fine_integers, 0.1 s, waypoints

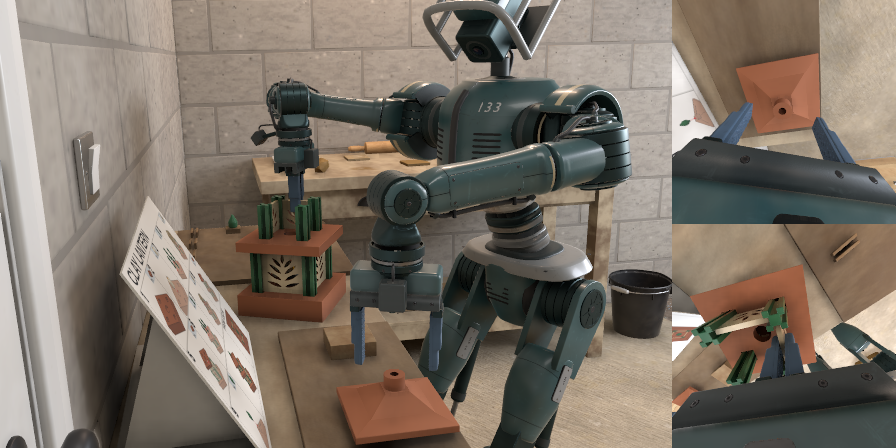R 431 -155 194, 0 0 -100, -77 -64 0, 5. L 589 351 103, 1 0 -100, -68 73 -1, 84. Base. Camera 1089 965 479, -54 -81 -24, -83 56 -3
43141,-15474,19417,-28372,13397,5,535,58947,35059,10346,-11528,29154,-105,8447,0,0,0

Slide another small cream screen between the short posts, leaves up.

43143,-15473,19430,-28427,13279,9,551,58945,35066,10373,-11526,29154,-105,8447,-16,-23,1
